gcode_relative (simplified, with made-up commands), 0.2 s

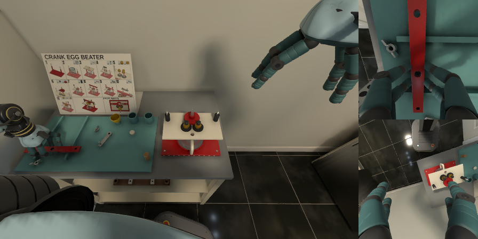R 403 -117 420, 0 0 -100, 0 100 0, 112, tips 19 -66 131, 19 66 131, -19 66 131, -19 -66 131. L 229 626 37, -1 0 -100, 95 30 -1, 20, tips 19 17 131, 19 -20 131, -19 -19 131, -19 18 131. Base. Camera 124 25 586, 60 19 -78, 30 -95 0

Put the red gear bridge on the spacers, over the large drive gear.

T2 G91 G1 X5.6 Y-10.7 Z17.6 A0.0 B0.0 C0.0 S5.8
